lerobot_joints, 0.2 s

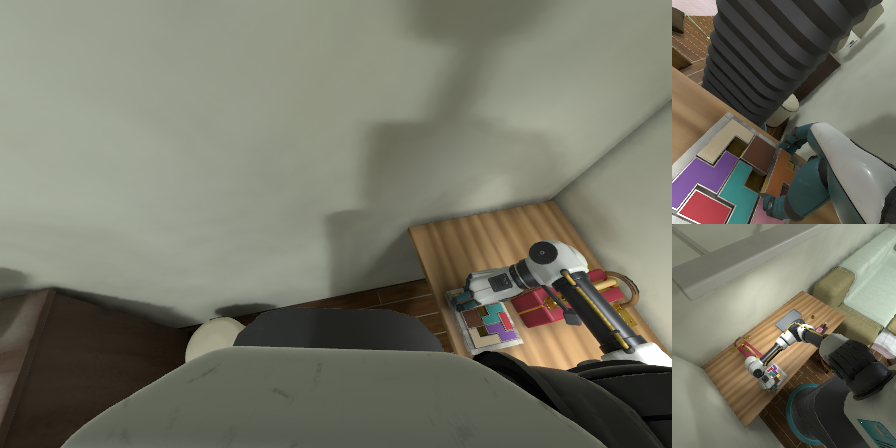R joints -19 52 104 86 -83 -97, 233 -359 843, 0 0 -100, -21 98 0, 65, tips 15 7 124, 24 87 125, 7 87 125, -10 42 59, -22 40 53. Torso joints 458. Base. Camera 56 -4 1544, 50 2 -86, 3 -100 0
{"j1.pos": -18.9, "j2.pos": 51.9, "j3.pos": 104.4, "j4.pos": 86.4, "j5.pos": -82.7, "j6.pos": -96.6, "grip.pos": 68, "thumb_x.pos": 15.5, "thumb_y.pos": 6.8, "thumb_z.pos": 124.1, "index_x.pos": 23.8, "index_y.pos": 87.1, "index_z.pos": 125.3, "middle_x.pos": 7.0, "middle_y.pos": 87.4, "middle_z.pos": 125.2, "ring_x.pos": -10.3, "ring_y.pos": 41.6, "ring_z.pos": 58.7, "little_x.pos": -21.5, "little_y.pos": 40.4, "little_z.pos": 53.4, "t1.pos": 458.1, "forward.pos": 0.0, "left.pos": 0.0, "turn_left.pos": 0.0}

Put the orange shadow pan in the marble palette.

{"j1.pos": -18.9, "j2.pos": 51.9, "j3.pos": 104.4, "j4.pos": 86.4, "j5.pos": -82.7, "j6.pos": -96.5, "grip.pos": 74, "thumb_x.pos": 15.5, "thumb_y.pos": 2.8, "thumb_z.pos": 124.1, "index_x.pos": 23.8, "index_y.pos": 91.0, "index_z.pos": 125.3, "middle_x.pos": 7.0, "middle_y.pos": 92.4, "middle_z.pos": 125.2, "ring_x.pos": -10.5, "ring_y.pos": 41.9, "ring_z.pos": 58.4, "little_x.pos": -21.1, "little_y.pos": 40.3, "little_z.pos": 53.3, "t1.pos": 458.1, "forward.pos": -0.1, "left.pos": 0.2, "turn_left.pos": 0.0}
